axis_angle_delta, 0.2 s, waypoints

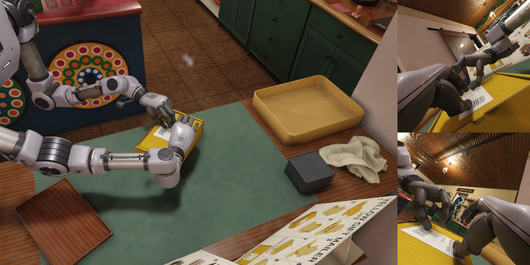R 591 138 113, 2 82 -57, 15 56 81, 51, tips 15 13 122, 23 79 125, 5 79 126, -14 79 121, -35 80 110. L 531 164 94, 57 -34 -75, -70 27 -66, 17, tips 16 -33 123, 22 -65 125, 5 -65 125, -11 -40 66, -27 -38 59. Base. Camera 716 -616 888, -6 69 -72, 99 13 5

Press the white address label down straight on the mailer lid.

right position: -0.3 -0.2 0.4; rotation: 0.97 0.24 0.09 0.5; gripper: 6.2; thumb: -0.1 -1.1 0.0; index: 0.0 0.0 0.0; middle: 0.0 0.0 0.0; ring: 0.0 0.0 0.0; little: 0.0 0.0 0.0
left position: -0.2 0.0 -0.6; rotation: 0.49 0.86 -0.16 0.5; gripper: 3.6; thumb: -0.4 1.9 0.2; index: 0.1 -0.1 0.1; middle: 0.0 0.0 0.0; ring: 0.0 0.0 0.0; little: 0.0 0.0 0.0
base: 0.0 0.0 0.0
